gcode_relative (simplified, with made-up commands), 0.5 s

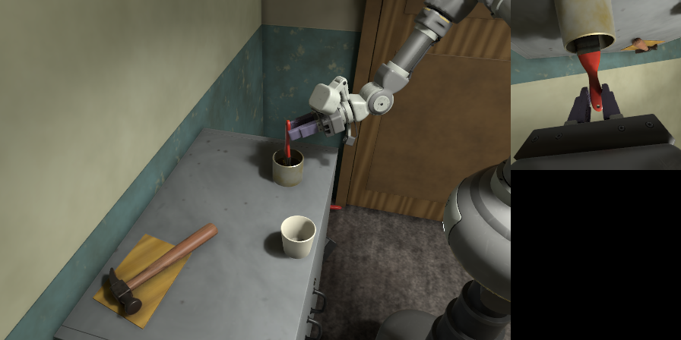R 562 -46 1053, 77 55 -31, -58 81 -1, 24. Camera 267 721 1605, 36 -68 -64, -89 -45 -3

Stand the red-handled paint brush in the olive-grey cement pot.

G91 G1 X-0.5 Y0.4 Z-1.1 A0.0 B-0.2 C0.0 S54.5
